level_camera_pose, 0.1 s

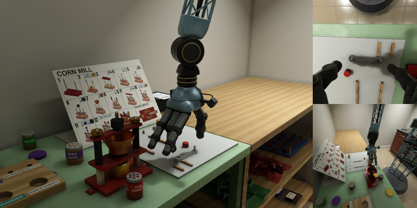R 93 359 833, 2 100 2, -72 3 -69, 108, tips 0 -67 176, 30 124 157, 0 64 178, -30 124 157. Camera 431, 0 28 96, 100 1 0
R523590458502600502428503431108t500500500i500500500m500500500r500500500

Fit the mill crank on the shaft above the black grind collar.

R523592458502600502428503431108
